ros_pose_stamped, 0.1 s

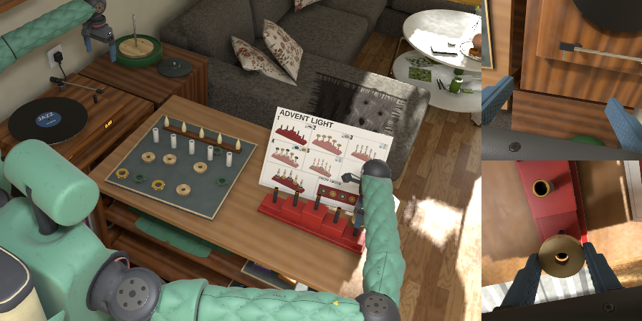R 757 -599 123, 0 0 -100, 100 3 0, 50. L 859 543 291, 0 0 -100, 0 100 0, 110. Camera -398 -708 1361, 66 32 -69, 49 -87 6
right_pose: {position: {x: 0.7566, y: -0.5989, z: 0.1232}, orientation: {x: 0.695, y: 0.719, z: -0.001, w: 0.001}}
right_gripper: {position: 0.0500}
left_pose: {position: {x: 0.8595, y: 0.5435, z: 0.2907}, orientation: {x: 0.000, y: -1.000, z: 0.000, w: 0.001}}
left_gripper: {position: 0.1100}

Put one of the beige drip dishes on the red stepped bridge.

right_pose: {position: {x: 0.7567, y: -0.5992, z: 0.1134}, orientation: {x: 0.695, y: 0.719, z: -0.001, w: 0.001}}
right_gripper: {position: 0.0411}
left_pose: {position: {x: 0.8594, y: 0.5437, z: 0.2907}, orientation: {x: 0.000, y: -1.000, z: -0.001, w: 0.001}}
